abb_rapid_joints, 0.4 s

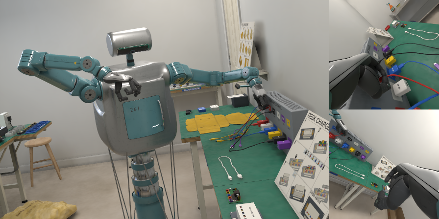R joints -9 126 35 131 111 -27 18, 424 -150 1171, 18 19 -96, 68 68 26, 18, tips 17 24 106, 17 70 108, 7 44 74. L joints -44 61 58 107 91 -57 -31, 374 545 961, 14 5 -99, -94 30 -12, 0, tips 18 -38 106, 19 -53 108, 7 -44 70. Torso joints 299. Base. Camera 1900 -671 1424, -90 40 -20, 43 89 -15
T_ROB_R: MoveAbsJ [-8.7,126.0,34.7,130.8,111.2,-26.7,17.7], vmax, fine, tool0;
T_ROB_R: g_MoveTo 17.8;
T_ROB_R: Set_thumb [16.7,23.9,105.9];
T_ROB_R: Set_index [16.9,69.6,107.6];
T_ROB_R: Set_middle [6.6,43.7,73.9];
T_ROB_L: MoveAbsJ [-43.5,61.5,58.4,106.8,90.8,-57.0,-30.9], vmax, fine, tool0;
T_ROB_L: g_MoveTo 0.0;
T_ROB_L: Set_thumb [18.1,-38.1,106.1];
T_ROB_L: Set_index [19.3,-53.1,108.1];
T_ROB_L: Set_middle [6.8,-43.8,70.0];
Set_torso [299.1];
Set_base [0.0,0.0,0.0];

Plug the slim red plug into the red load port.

T_ROB_R: g_MoveTo 18.3;
T_ROB_R: Set_thumb [16.5,23.7,106.2];
T_ROB_R: Set_index [16.7,69.7,107.6];
T_ROB_R: Set_middle [6.6,43.7,74.0];
T_ROB_L: MoveAbsJ [-43.8,61.4,58.7,107.6,90.3,-57.5,-30.0], vmax, fine, tool0;
T_ROB_L: Set_thumb [18.5,-43.2,104.1];
T_ROB_L: Set_index [20.3,-49.2,105.1];
T_ROB_L: Set_middle [6.8,-43.8,68.0];
Set_base [-0.1,-0.2,0.0];
